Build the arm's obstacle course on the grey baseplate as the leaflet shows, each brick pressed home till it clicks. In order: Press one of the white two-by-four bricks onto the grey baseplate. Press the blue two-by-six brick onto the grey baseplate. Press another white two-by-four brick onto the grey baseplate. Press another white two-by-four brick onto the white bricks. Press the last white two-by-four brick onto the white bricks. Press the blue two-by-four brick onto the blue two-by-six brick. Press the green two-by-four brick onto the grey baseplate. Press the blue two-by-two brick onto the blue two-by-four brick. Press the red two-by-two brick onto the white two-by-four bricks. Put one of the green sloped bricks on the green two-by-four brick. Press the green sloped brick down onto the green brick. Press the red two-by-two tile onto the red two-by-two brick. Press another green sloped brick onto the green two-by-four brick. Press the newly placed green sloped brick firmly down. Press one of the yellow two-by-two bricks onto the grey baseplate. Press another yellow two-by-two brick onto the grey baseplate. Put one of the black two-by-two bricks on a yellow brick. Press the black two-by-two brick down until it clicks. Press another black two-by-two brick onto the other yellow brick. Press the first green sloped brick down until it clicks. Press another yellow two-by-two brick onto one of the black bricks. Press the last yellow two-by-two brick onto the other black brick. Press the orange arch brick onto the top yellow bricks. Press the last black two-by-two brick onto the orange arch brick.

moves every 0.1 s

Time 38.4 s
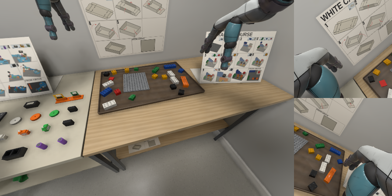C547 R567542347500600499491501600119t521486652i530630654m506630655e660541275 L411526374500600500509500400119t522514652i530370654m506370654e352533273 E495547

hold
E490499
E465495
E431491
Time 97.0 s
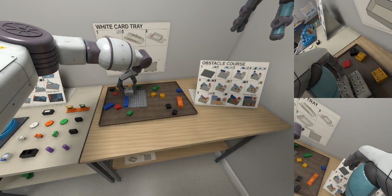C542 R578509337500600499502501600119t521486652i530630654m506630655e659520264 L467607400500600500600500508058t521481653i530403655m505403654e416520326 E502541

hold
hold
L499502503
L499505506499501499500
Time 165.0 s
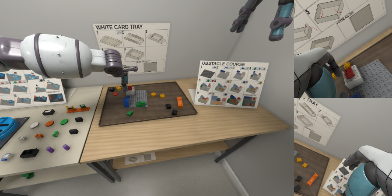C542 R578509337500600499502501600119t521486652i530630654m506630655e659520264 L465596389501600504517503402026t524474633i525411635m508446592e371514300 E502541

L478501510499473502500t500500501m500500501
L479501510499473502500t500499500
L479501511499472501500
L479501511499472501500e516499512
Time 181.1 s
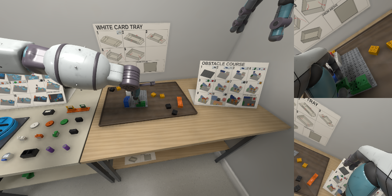C542 R578509337500600499502501600119t521486652i530630654m506630655e660521264 L483606369499600500516500401013t525466633i526420636m508444578e383515309 E502541

L503514507500509499500
L501518504500505499500
L500519501
L500515500
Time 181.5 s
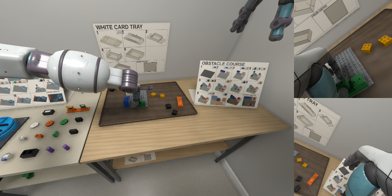C542 R578509337500600499502501600119t521486652i530630654m506630655e659521264 L484613371499600500507500400013t525466633i526420636m508444578e382519310 E502541

hold
L500501500501500499500
hold
hold
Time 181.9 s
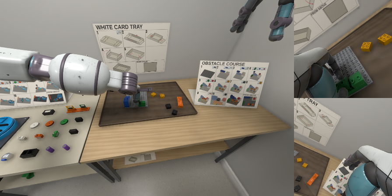C542 R578509337500600499502501600119t521486652i530630654m506630655e659521264 L484614371500600501507500400013t525466633i526420636m508444578e381521310 E502541

L502503500505499499500
L504505500509499499500e502506503
L504506499507499499500e502504502
L503504500
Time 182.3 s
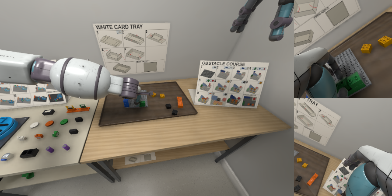C542 R578509337500600499502501600119t521486652i530630654m506630655e660520264 L485616371501600508508508401013t525466633i526420636m508444578e382522310 E502541

L502504500
L501502501
L500502502
L499502502
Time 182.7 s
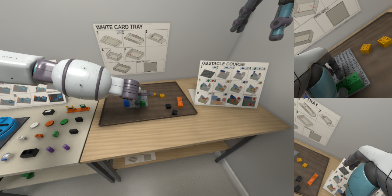C542 R578509337500600499502501600119t521486652i530630654m506630655e659520265 L486616371502600509508509401013t525466633i526420636m508444578e382523311 E502541

L498502501t501492498i502512494
L497502500
L498502498
L499502497
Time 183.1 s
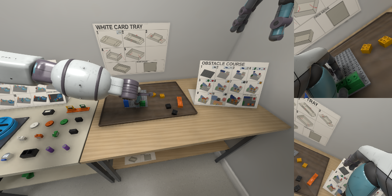C542 R578509337500600499502501600119t521486652i530630654m506630655e659520264 L486617371502600509508509401013t525466633i527420636m508444578e382523310 E502541

L501502497
hold
L502502499
L502503500
